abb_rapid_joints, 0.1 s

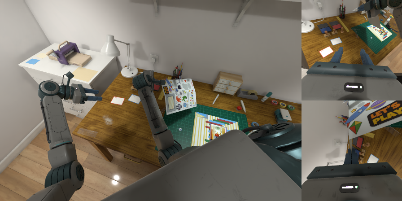R joints 20 -7 101 -42 -80 113, 666 -312 296, 55 -57 -61, -59 25 -77, 0. L joints 35 -6 79 52 -100 -60, 669 20 314, 3 -83 -56, -99 -12 12, 56. Torso joints 880. Head -26 50. Camera 124 -34 836, 57 -28 -77, -43 -90 0
T_ROB_R: MoveAbsJ [20.3,-7.5,101.0,-42.5,-80.4,113.1], vmax, fine, tool0;
T_ROB_R: g_MoveTo 0.2;
T_ROB_L: MoveAbsJ [35.1,-5.5,78.5,52.1,-100.5,-60.4], vmax, fine, tool0;
T_ROB_L: g_MoveTo 55.7;
Set_torso [880.2];
Set_head [-25.7,50.3];

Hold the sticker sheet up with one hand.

T_ROB_R: MoveAbsJ [34.9,-8.0,85.0,-45.6,-89.9,123.5], vmax, fine, tool0;
T_ROB_R: g_MoveTo 0.0;
T_ROB_L: MoveAbsJ [37.9,-6.5,73.4,57.4,-102.6,-50.3], vmax, fine, tool0;
